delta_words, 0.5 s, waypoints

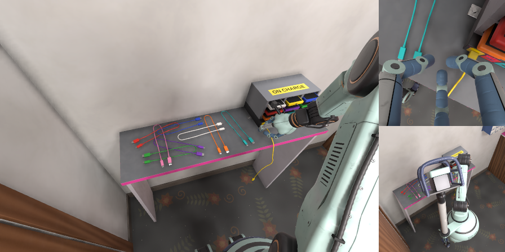R 347 616 495, -37 84 39, 92 29 25, 19, tips 0 -21 146, 13 8 147, -14 8 147. Base. Head -15 50. Camera 1525, 0 77 64, 100 0 0

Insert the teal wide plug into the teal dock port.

R left 18 up 1 near 1 tipaway 2 ccw 32 tipright 15 close 1t500500500i500501500m500500500
